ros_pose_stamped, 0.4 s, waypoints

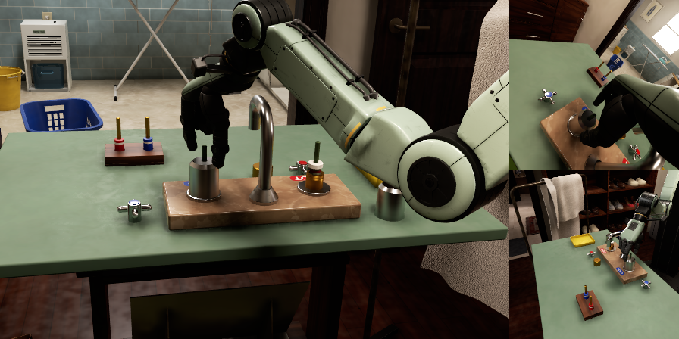R 737 95 920, 0 0 -100, 100 2 0, 43, tips 19 14 149, 20 99 150, 8 53 90, -13 49 80. Base. Camera -83 557 1278, 76 -53 -39, -55 -83 4
pose: {position: {x: 0.7367, y: 0.0947, z: 0.9196}, orientation: {x: -0.700, y: -0.714, z: 0.000, w: 0.001}}
gripper: {position: 0.0427}
thumb: {thumb_x: 0.0193, thumb_y: 0.0140, thumb_z: 0.1489}
index: {index_x: 0.0197, index_y: 0.0988, index_z: 0.1503}
middle: {middle_x: 0.0081, middle_y: 0.0527, middle_z: 0.0898}
ring: {ring_x: -0.0133, ring_y: 0.0486, ring_z: 0.0796}
base: {forward: 0.0000, left: 0.0000, turn_left: 0.000}

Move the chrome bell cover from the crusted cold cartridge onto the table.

pose: {position: {x: 0.7363, y: 0.0943, z: 0.8919}, orientation: {x: -0.698, y: -0.716, z: 0.000, w: 0.001}}
gripper: {position: 0.0316}
thumb: {thumb_x: 0.0192, thumb_y: 0.0209, thumb_z: 0.1489}
index: {index_x: 0.0191, index_y: 0.0899, index_z: 0.1503}
middle: {middle_x: 0.0081, middle_y: 0.0520, middle_z: 0.0894}
ring: {ring_x: -0.0133, ring_y: 0.0487, ring_z: 0.0792}
base: {forward: 0.0001, left: 0.0000, turn_left: 0.000}
